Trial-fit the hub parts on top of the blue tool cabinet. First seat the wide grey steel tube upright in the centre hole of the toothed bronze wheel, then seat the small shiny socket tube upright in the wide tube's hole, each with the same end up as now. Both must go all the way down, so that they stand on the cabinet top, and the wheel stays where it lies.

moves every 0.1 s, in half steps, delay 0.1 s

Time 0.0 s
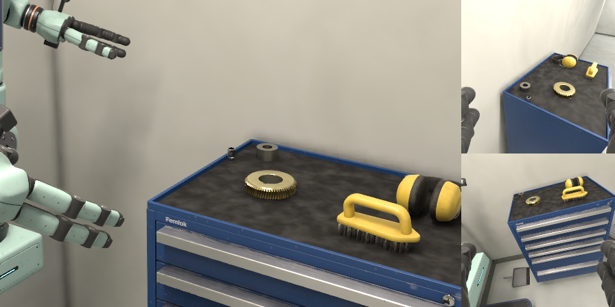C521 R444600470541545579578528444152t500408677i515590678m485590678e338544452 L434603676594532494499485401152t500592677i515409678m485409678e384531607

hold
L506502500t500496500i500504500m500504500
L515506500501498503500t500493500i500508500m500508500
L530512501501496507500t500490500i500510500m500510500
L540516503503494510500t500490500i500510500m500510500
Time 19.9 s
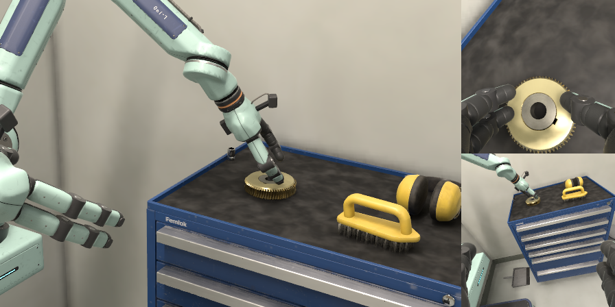C521 R444600470541545579578528444152t500408677i515590678m485590678e338544452 L524652633553583518508516402057t500539676i515462678m485458678e414546636

L469474567501504503500t500491500i500510500m500508500
L466484575501504503500t500491500i500505500m500511500
L465490576501504503500t500496500i500504500m500512499
L465494576t500497500i500503500m500505499
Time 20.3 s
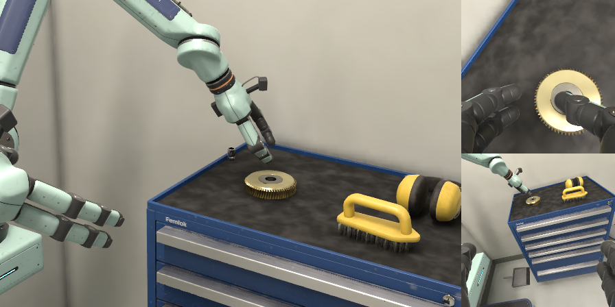C521 R444600470541545579578528444152t500408677i515590678m485590678e338544452 L518648647552584517506517402038t500530676i515471678m485467678e406541631

L466496575502502501500t500501500i500499500m500501500
L466500575502504501500t500494499i500504499m500503499
L466504575501504503500t500499500i500502500m500502500
L466508575501504503500t500496499i500503499m500503499
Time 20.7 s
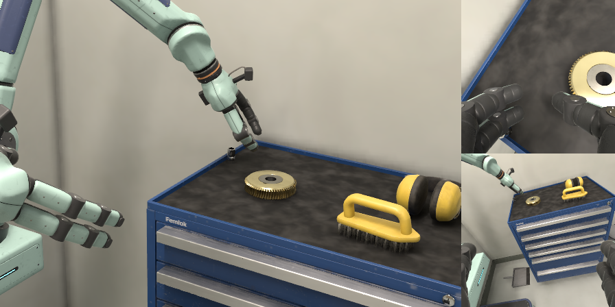C521 R444600470541545579578528444152t500408677i515590678m485590678e338544452 L511647663552584517503518402032t500527676i515473677m485472677e404540629

L468512569503504503500t500491497i500508498m500508498
L472516560t500501501i500500501m500501501
L480522539t500498500i500502500m500501500
L489524521t500506502i500496501m500497501
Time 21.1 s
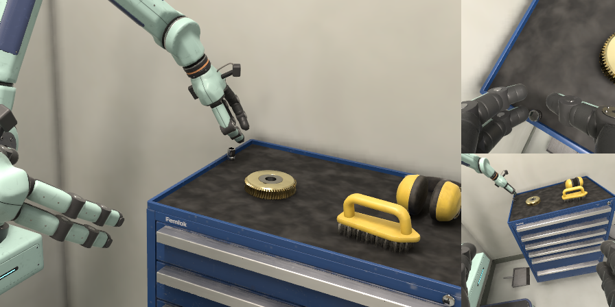C521 R444600470541545579578528444152t500408677i515590678m485590678e338544452 L504650676550585517501519402024t500523675i515477677m485476677e404541632

L495516507m500498501
hold
Li500499501
hold
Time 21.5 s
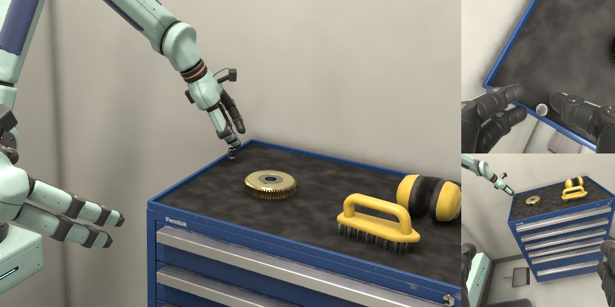C521 R444600470541545579578528444152t500408677i515590678m485590678e338544452 L503653678550585517501519402030t500527676i515474677m485474678e405541633

hold
L500510500t500497500i500503500m500504500
L500520500t500496500i500505500m500505500
L500526500t500496500
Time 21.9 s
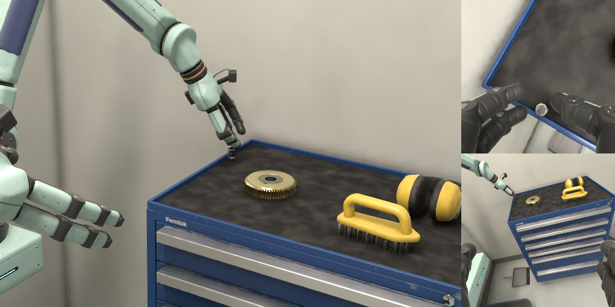C521 R444600470541545579578528444152t500408677i515590678m485590678e338544452 L503655678550585517501519402026t500525676i515476678m485476678e405542635

L500526500t500498499i500503499m500502499
L498520499t500499500i500502500m500502500
L498516499t500497500i500504500m500505500
Li500504500
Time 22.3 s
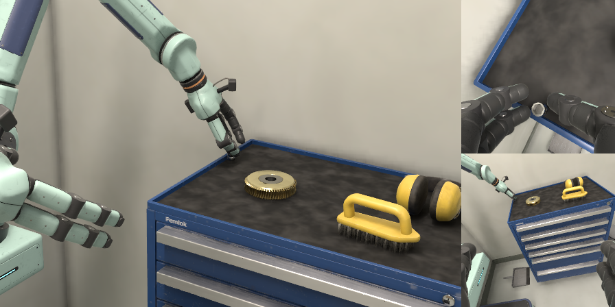C521 R444600470541545579578528444152t500408677i515590678m485590678e338544452 L503659678550585517501519402020t500523676i515480678m485480678e406543637

Lt500496501i500505500m500505500
Lt500496500i500505500m500505500
Lt500496500i500505500m500505500
Lt500499500i500505500m500501500
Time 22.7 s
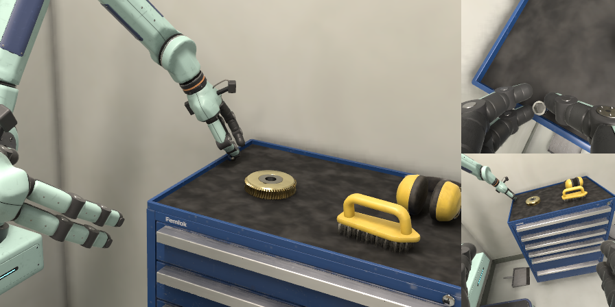C521 R444600470541545579578528444152t500408677i515590678m485590678e338544452 L503660678550585517501519402011t500519677i515486678m485484679e407544637

Li500505500
Li500505500
Li500505500
Lt500496499i500502499m500505499
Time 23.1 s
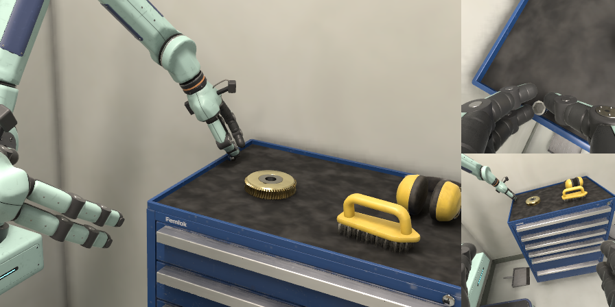C521 R444600470541545579578528444152t500408677i515590678m485590678e338544452 L503660678550585517501519402008t500519677i515491678m485484679e407544637

Lt500492497i500503498m500507497
Lt500490496i500504497m500509497
Lm500509496
Lt500492497i500503499m500511496
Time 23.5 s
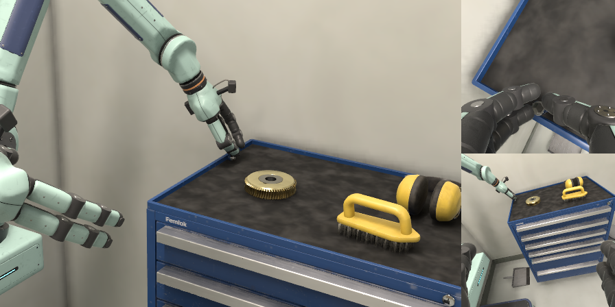C521 R444600470541545579578528444152t500408677i515590678m485590678e338544452 L503660678550585517501519402003t500515676i515495676m485484679e407544637

L501490498
L502474496500502500500
L509458484502502501500
L518448462504502502500
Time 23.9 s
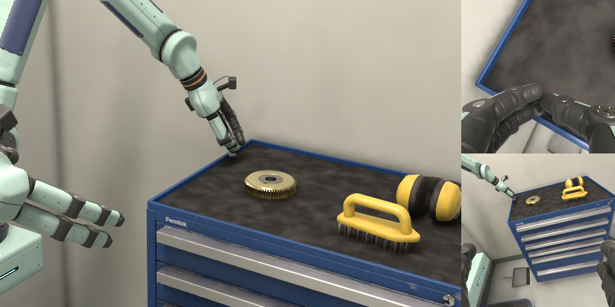C521 R444600470541545579578528444152t500408677i515590678m485590678e338544452 L504655676550585517500519402002t500515676i515497675m485484679e405542634

L529450438506504502500
L534464427506504502500
L538476423506502502500
L539486419506502502500
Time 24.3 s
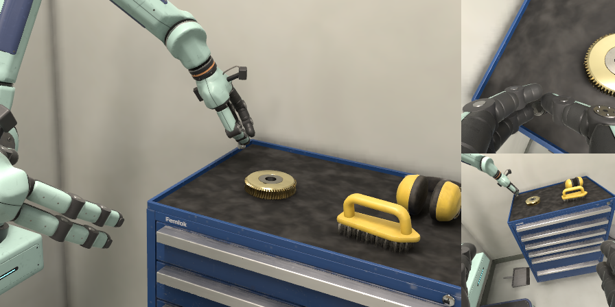C521 R444600470541545579578528444152t500408677i515590678m485590678e338544452 L510647662549585519498523403002t500515676i515497675m485484679e404540629

L540490417506504502500
L541494415506504502500
L542500411506504502500
L540508417506504502500e538524528
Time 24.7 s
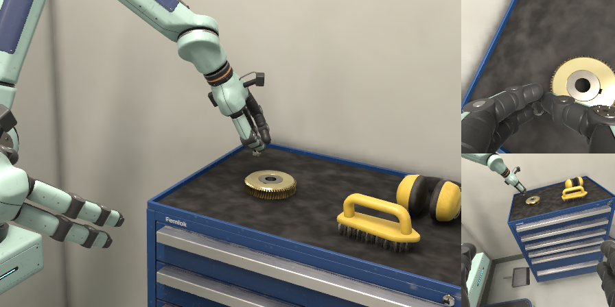C521 R444600470541545579578528444152t500408677i515590678m485590678e338544452 L519646644548585521495527404002t500515676i515497675m485484679e409542632

L536514426506504502500
L525518448
L515522467503502499500
L505520487
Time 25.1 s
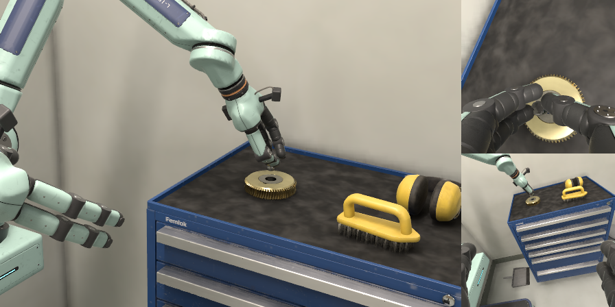C521 R444600470541545579578528444152t500408677i515590678m485590678e338544452 L525649633548585523493530405002t500515676i515497675m485484679e416547636

L502514496
L499508502
hold
hold
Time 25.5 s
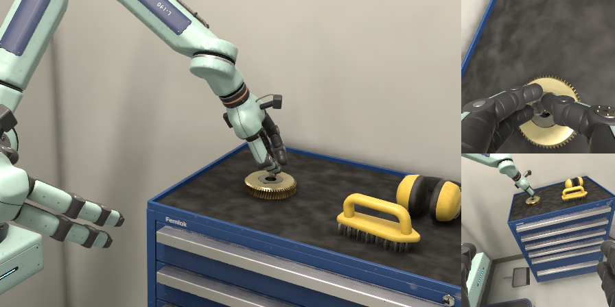C521 R444600470541545579578528444152t500408677i515590678m485590678e338544452 L525652633548584523493530405002t500515676i515497675m485484679e418548637

hold
L499500497
L499504497499500502500
L499506497
L500508500t500494498m500512495
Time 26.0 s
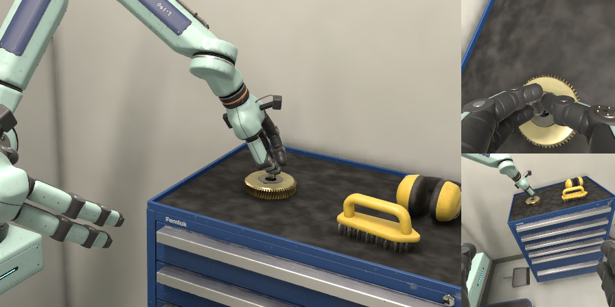C521 R444600470541545579578528444152t500408677i515590678m485590678e338544452 L525652632548585523493530405002t500515676i515497675m485484679e418548637

L500508500
L498508499
L498508499
L500508500
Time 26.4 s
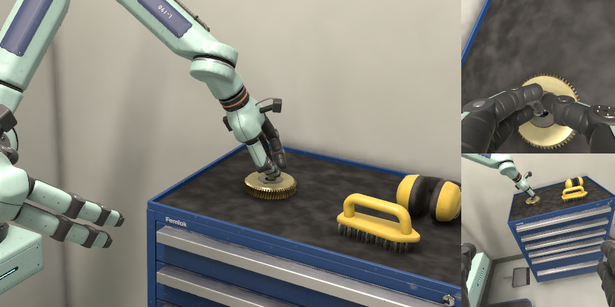C521 R444600470541545579578528444152t500408677i515590678m485590678e338544452 L525654632548585523493530405002t500515676i515497675m485484678e419548638

L500500500
hold
hold
hold
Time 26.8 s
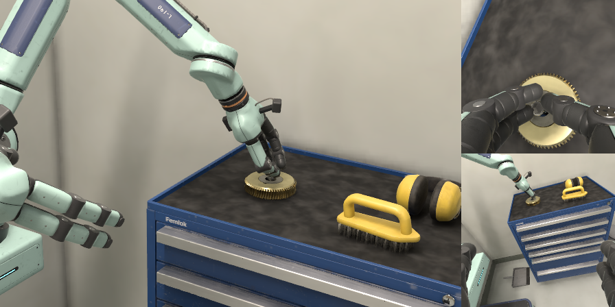C521 R444600470541545579578528444152t500408677i515590678m485590678e338544452 L524654632548585523493530405002t500515676i515497675m485484678e418548637

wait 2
Lm500513495
Lt500488495i500505498m500518493
L501502498t500485494i500507497m500520492
hold
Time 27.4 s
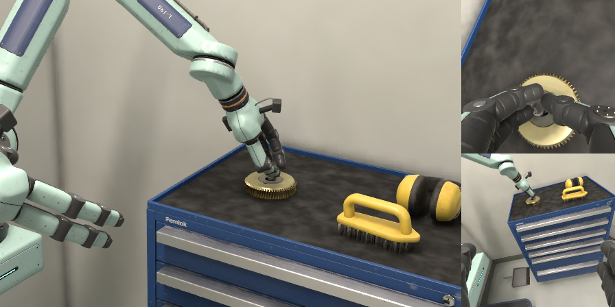C521 R444600470541545579578528444152t500408677i515590678m485590678e338544452 L525654632548585523493530405000t500514675i515500674m485484678e419548637

L500502500m500521491
Lt500486494i500504498m500522491
hold
L502500501
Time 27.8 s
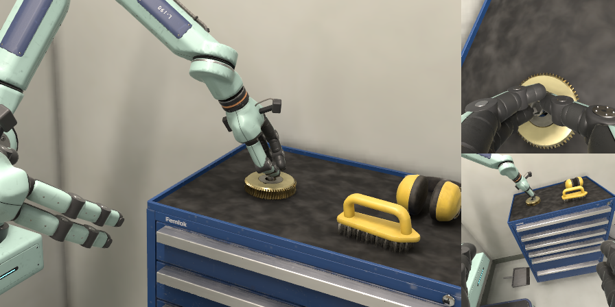C521 R444600470541545579578528444152t500408677i515590678m485590678e338544452 L524654632548585523493530405000t500513675i515501674m485484679e419548638

hold
L501500498
L501496498
L499496497
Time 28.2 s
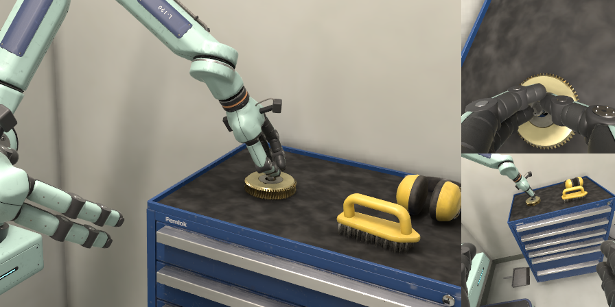C521 R444600470541545579578528444152t500408677i515590678m485590678e338544452 L525653632548585523492530405000t500514675i515501674m485484679e419548637

L499500497
L498502499
L500504500
L500504500
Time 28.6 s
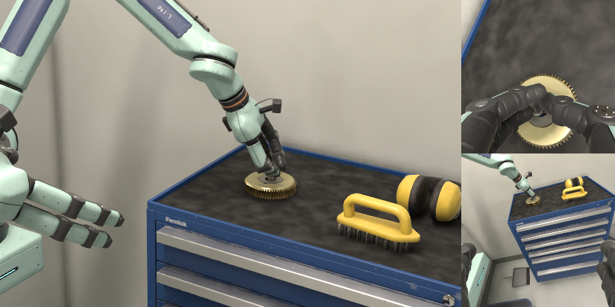C521 R444600470541545579578528444152t500408677i515590678m485590678e338544452 L525654632548585523493530405000t500514675i515501674m485484679e419548637

L500504500
L499504502
L497502503
L496500505
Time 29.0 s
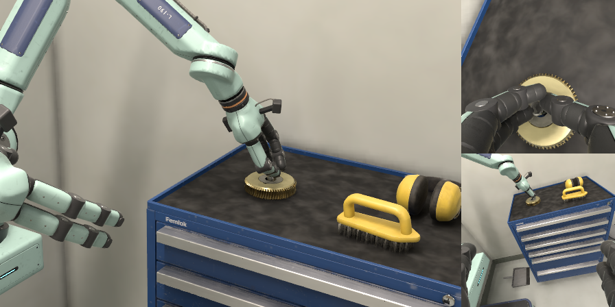C521 R444600470541545579578528444152t500408677i515590678m485590678e338544452 L524654632548585523492530405000t500513675i515501674m485484679e418548637

hold
L501498503
Lm500523490
L504500502
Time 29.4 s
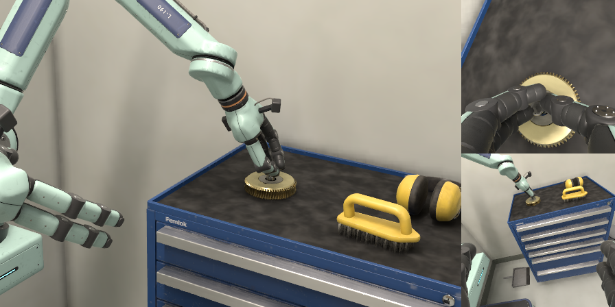C521 R444600470541545579578528444152t500408677i515590678m485590678e338544452 L524653632548585523492530405000t500514676i515501674m485484679e418548637

hold
L500502500
L500502500
L500504500
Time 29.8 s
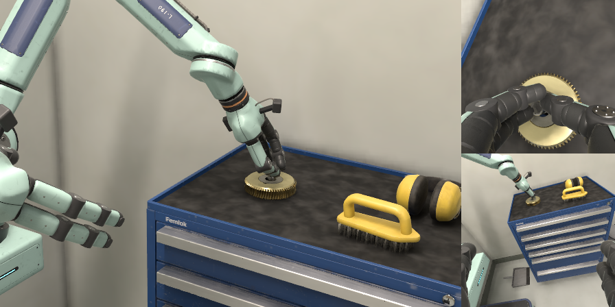C521 R444600470541545579578528444152t500408677i515590678m485590678e338544452 L525654632548585523493530405000t500514676i515501674m485484679e419548638

L500504500
hold
L500502500
L500504500
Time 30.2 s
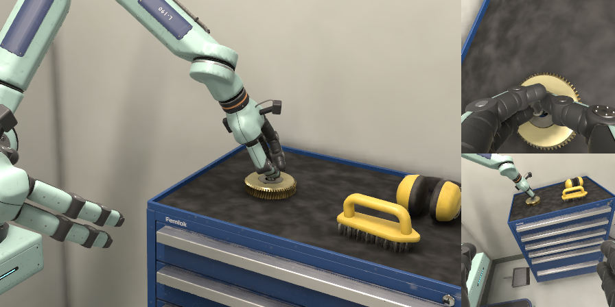C521 R444600470541545579578528444152t500408677i515590678m485590678e338544452 L525655632548585523493530405000t500514676i515501674m485484679e419549638

L500504500
L498504499
L498504499
L500504500
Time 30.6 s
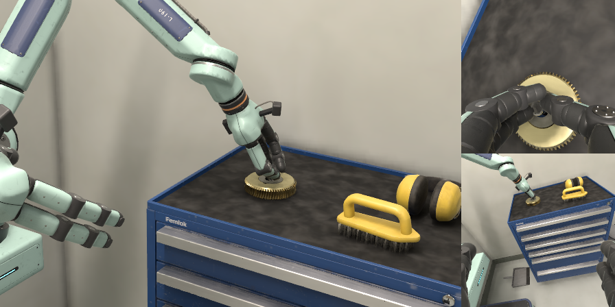C521 R444600470541545579578528444152t500408677i515590678m485590678e338544452 L524655632548585523493530405000t500514676i515501674m485484679e419549638

L500504500
L500504500
hold
L500504500
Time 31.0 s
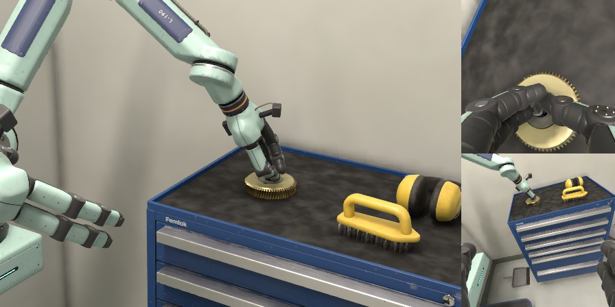C521 R444600470541545579578528444152t500408677i515590678m485590678e338544452 L525656632548585523493530405000t500514675i515501674m485484679e420549638

Lt500487495m500524489
L499506502
hold
L499504502
hold
L499504502498500499500
L500502500
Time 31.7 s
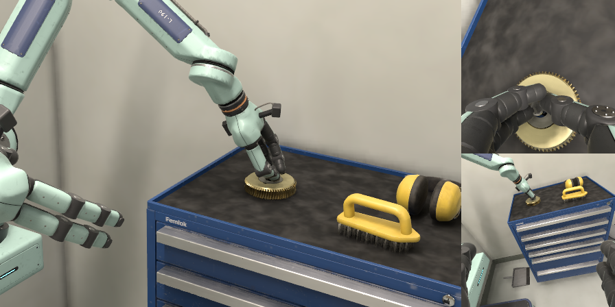C521 R444600470541545579578528444152t500408677i515590678m485590678e338544452 L525656632548585523492530405000t500513676i515501674m485484679e419549638

L500500500500500500500
L500500500502500501500
hold
hold
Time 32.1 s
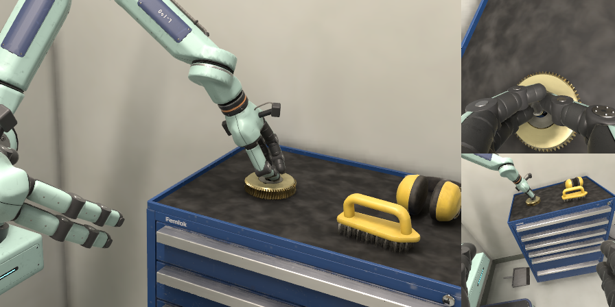C521 R444600470541545579578528444152t500408677i515590678m485590678e338544452 L524656632548585523492530405000t500514676i515501674m485484679e419549638

hold
Lt500491497i500502499m500516494
Lt500498500i500501500m500504499
L500500500t500501500i500499500m500499500
hold
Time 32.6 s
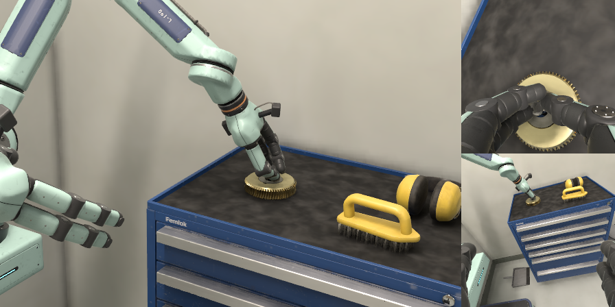C521 R444600470541545579578528444152t500408677i515590678m485590678e338544452 L524656632548585523492530405001t500514676i515500674m485482679e419549638

Lt500501499i500499499m500500499
Lt500502500i500499500
Lt500505500i500496500m500498499
Lt500510501i500487502m500494499
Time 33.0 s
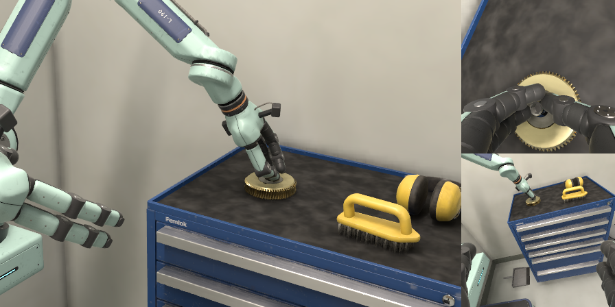C521 R444600470541545579578528444152t500408677i515590678m485590678e338544452 L524656632548585523492530405003t500516675i515499674m485481679e419549638

Lt500512501i500483503m500494499
Lt500512502i500485504m500497500
Lt500511502i500490502m500501500
Lm500503500
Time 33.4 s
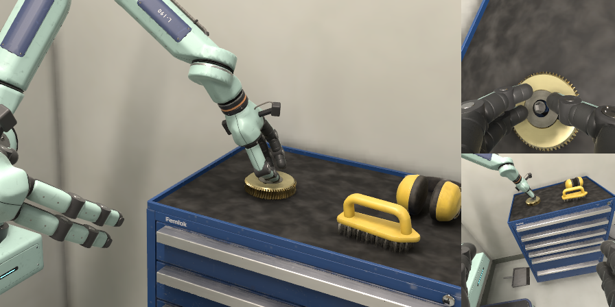C521 R444600470541545579578528444152t500408677i515590678m485590678e338544452 L524655633548585523493530405022t500523675i515482677m485476678e419549638

Lt500509502
L501502498t500506502i500498501
hold
L501502498
L501500498t500506503
hold
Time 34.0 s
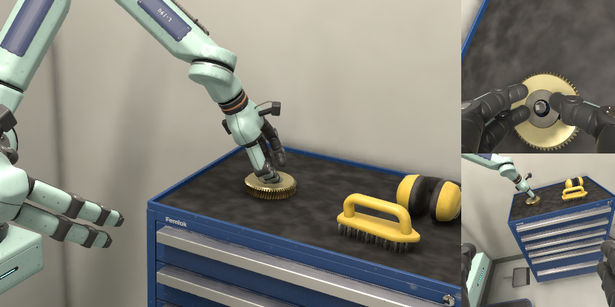C521 R444600470541545579578528444152t500408677i515590678m485590678e338544452 L524655633548585523493530405024t500525676i515478678m485479678e419549638

L501496498
L500480496
L494460493t500508501i500497499m500497500
L482438491t500505499i500493499m500493500
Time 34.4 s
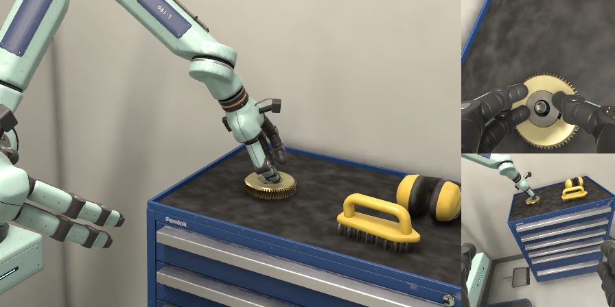C521 R444600470541545579578528444152t500408677i515590678m485590678e338544452 L524651632548585523492530405030t500531678i515478678m485478678e417547636

L467424485t500505499i500490500m500490500
L451422476t500506499i500489500m500489500
L440428472t500508499i500489500m500488500
L440442473t500507499i500490500m500490500
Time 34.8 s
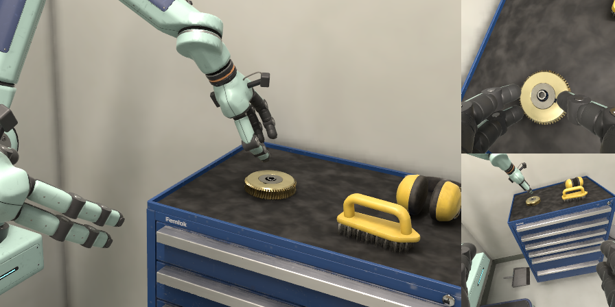C521 R444600470541545579578528444152t500408677i515590678m485590678e338544452 L515636628549584523493530405050t500538677i515466678m485466678e402537624

L447458476
L460474482t500501500
L473486487
L488494493
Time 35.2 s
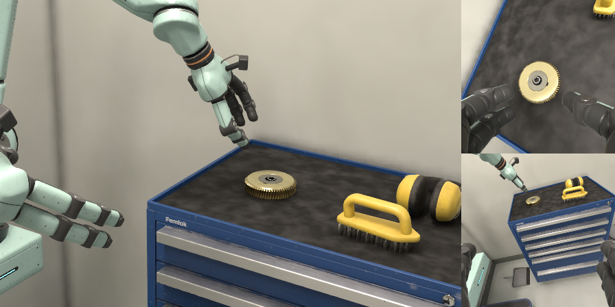C521 R444600470541545579578528444152t500408677i515590678m485590678e338544452 L506629623549584523492530405060t500542677i515460678m485460678e392533615

L496498498
hold
hold
hold
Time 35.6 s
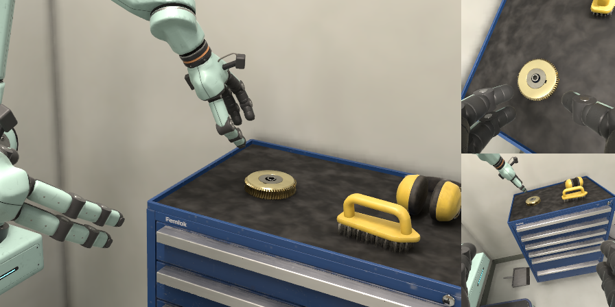C521 R444600470541545579578528444152t500408677i515590678m485590678e338544452 L505629623548585523493530405060t500542677i515460678m485460678e391533614

hold
hold
hold
hold
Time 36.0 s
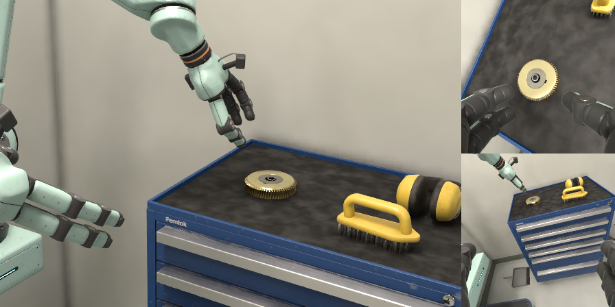C521 R444600470541545579578528444152t500408677i515590678m485590678e338544452 L505629623548585523492530405060t500542677i515460678m485460678e391533614

hold
hold
hold
hold
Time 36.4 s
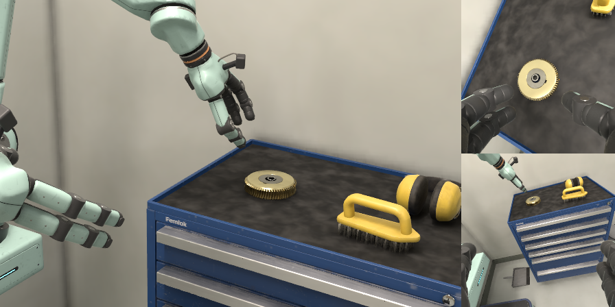C521 R444600470541545579578528444152t500408677i515590678m485590678e338544452 L505629623548585523492530405060t500542677i515460678m485460678e391533614

done
